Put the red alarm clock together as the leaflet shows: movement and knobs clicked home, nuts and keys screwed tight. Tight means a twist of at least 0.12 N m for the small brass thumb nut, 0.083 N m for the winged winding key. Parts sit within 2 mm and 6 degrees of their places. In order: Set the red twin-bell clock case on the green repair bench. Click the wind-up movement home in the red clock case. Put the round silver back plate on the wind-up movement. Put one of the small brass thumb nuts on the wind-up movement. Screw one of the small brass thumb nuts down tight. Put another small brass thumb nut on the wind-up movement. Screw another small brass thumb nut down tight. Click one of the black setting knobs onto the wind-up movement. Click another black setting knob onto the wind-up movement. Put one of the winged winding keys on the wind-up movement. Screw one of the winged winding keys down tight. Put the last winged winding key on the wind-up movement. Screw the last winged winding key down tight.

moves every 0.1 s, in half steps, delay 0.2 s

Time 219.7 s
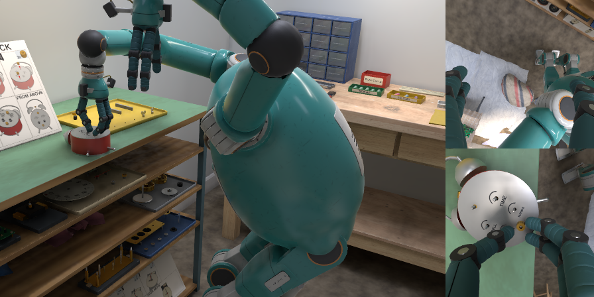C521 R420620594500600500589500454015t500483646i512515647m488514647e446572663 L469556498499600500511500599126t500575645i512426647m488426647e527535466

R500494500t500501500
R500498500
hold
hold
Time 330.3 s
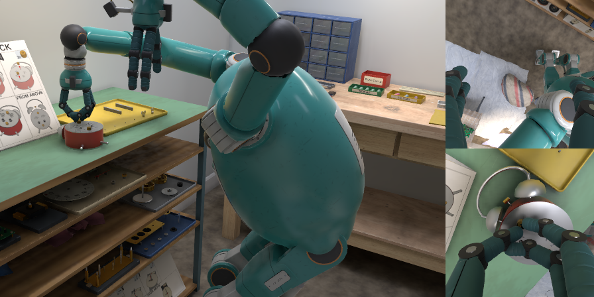C521 R402621617500600500596500474000t500496643i512511644m488489626e449576673 L470556498499600500511500599126t500575645i512426647m488426647e527535466

R497512506500612500500e501500504
R497512506500612500500
R499512506500612500500
R501512504500612500500
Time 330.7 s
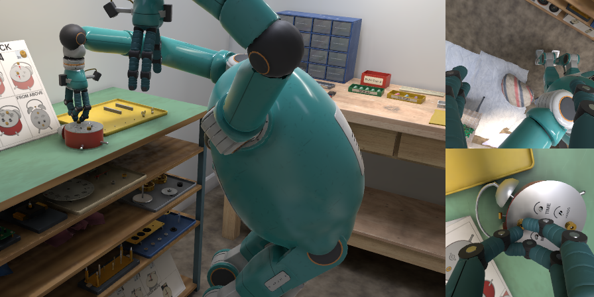C521 R402621618500600500555500417000t500496643i512511644m488489626e449575674 L470556498499600500511500599126t500575645i512426647m488426647e527535466

R501512504500612500500e503498506
R503512504500612500500e503494506
R504512503500612500500
R506512501498612500500
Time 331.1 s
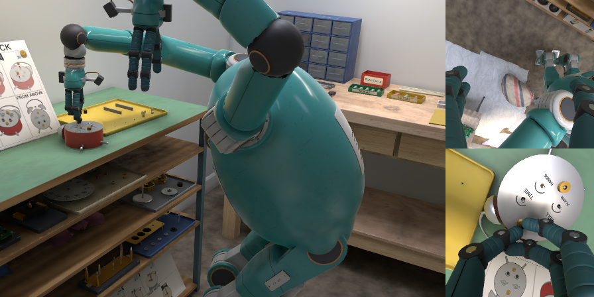C521 R402621619500600500466500406000t500496643i512511644m488489626e450574675 L470556498499600500511500599126t500575645i512426647m488426647e527535466

R506512499498612500500
R506512499500610498500e501498504
R504512497500610498500e502490500
R505512495500612498500
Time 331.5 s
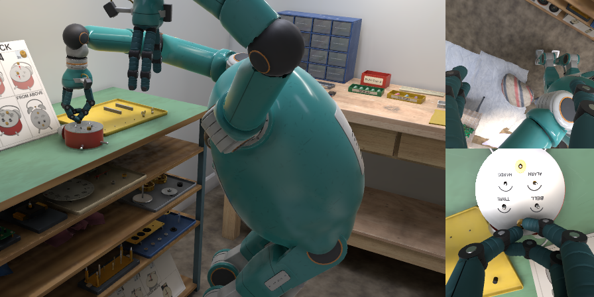C521 R403621620500600499413499451000t500496643i512511644m488489626e451574677 L470556498499600500511500599126t500575645i512426647m488426647e527535466

R505512495500614500500
R505512495500614500500
R503510492500612498500
R501510492500612498500e499494496
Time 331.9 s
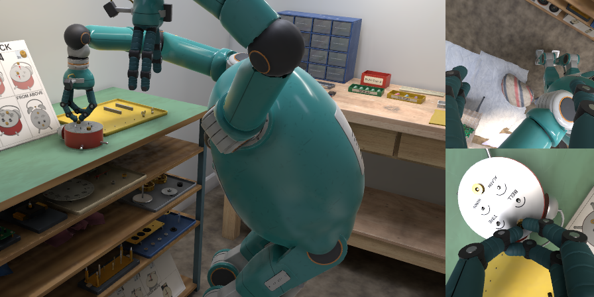C521 R404621619500600499405500531000t500496642i512511644m488489626e451572677 L470556498499600500511500599126t500575645i512426647m488426647e527535466

R501510492500612498500e499490496 Le500500498
R499510492500612500500e501492496
R497510494500612498500e499494494
R497506494498612498500
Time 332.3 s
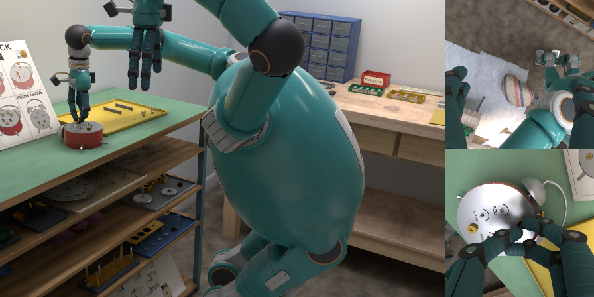C521 R405621618500600500468500595000t500496642i512511644m488489626e451570676 L470556498499600500511500599126t500575645i512426647m488426647e527535466

R495502493498604500500
R497502496500566500500
hold
hold
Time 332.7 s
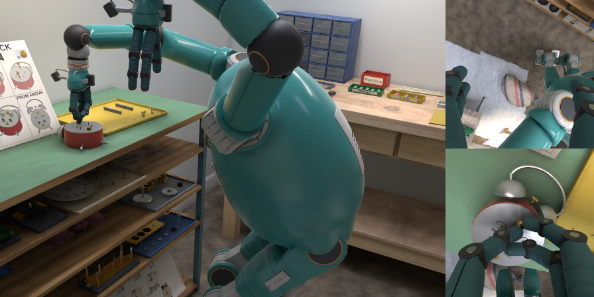C521 R404621617500600500532500595000t500496643i512511644m488489626e451569675 L470556498499600500511500599126t500575645i512426647m488426647e527535466

hold
Rt500490501i500508499
Rt500478503i500512499
Ri500512498
Rt500487503i500509501
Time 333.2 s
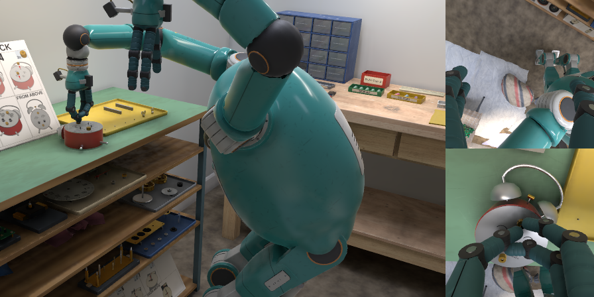C521 R404622617500600500536500593000t500490643i512514643m488487625e451569675 L469556498499600500511500599126t500575645i512426647m488426647e527535466

Rt500502500i500498502
Rt500515496i500494503
Rt500520492
Rt500510496
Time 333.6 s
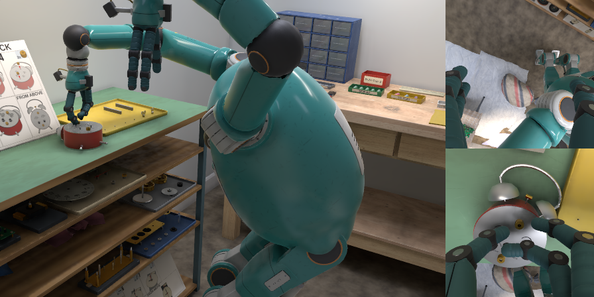C521 R404622617500600500536500593006t500480645i512521644m488486624e451569675 L470556498499600500511500599126t500575645i512426647m488426647e527535466

Rt500501500i500497501
Rt500496502
Rt500496503
Rt500497502
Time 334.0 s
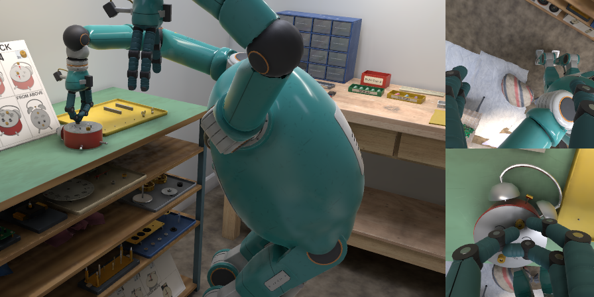C521 R404622617500600500536500593000t500489642i512515646m488487625e451569675 L469556498499600500511500599126t500575645i512426647m488426647e527535466

Rt500497501
hold
hold
Rt500497501
